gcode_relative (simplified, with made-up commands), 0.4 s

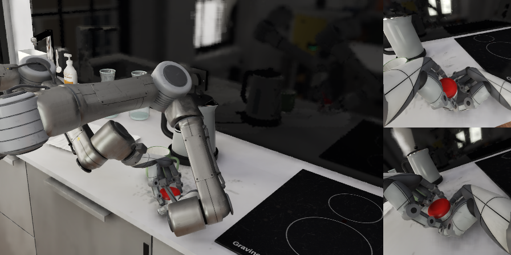R 436 -404 21, 32 75 -57, 92 -39 0, 36, tips 13 15 134, 16 86 136, 7 48 68, -11 46 60. L 436 -399 52, -9 -46 -88, -98 18 0, 38, tips 13 -15 134, 16 -91 136, 7 -47 80, -11 -43 71. Camera -430 -835 661, 84 37 -39, 42 -91 5

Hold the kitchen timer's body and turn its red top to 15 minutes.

T1 G91 G1 X0.0 Y0.0 Z0.0 A0.0 B0.0 C0.0 S21.0
T2 G91 G1 X0.0 Y0.0 Z0.0 A0.0 B0.0 C0.0 S33.1
T2 M100 (thumb) 0.1 -5.1 -1.5
T2 M100 (index) 0.2 8.0 -0.5
T2 M100 (ring) 0.0 0.0 -1.1
